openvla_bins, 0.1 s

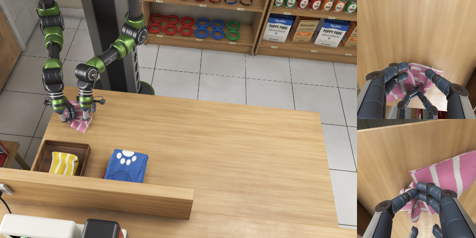R -525 -6 1589, 18 57 80, 11 -82 56, 0, tips 0 -6 142, 12 8 145, -12 7 145. L -425 -24 1563, -8 52 85, -11 84 -53, 34, tips 0 26 146, 12 -25 147, -12 -24 146. Base. Camera 1356, 4 -56 -83

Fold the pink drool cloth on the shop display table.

126 130 127 128 128 128 0 128 128 128 128 128 128 128 128 128 127 129 127 128 129 129 68 128 128 128 128 128 128 128 128 128 128 128 128
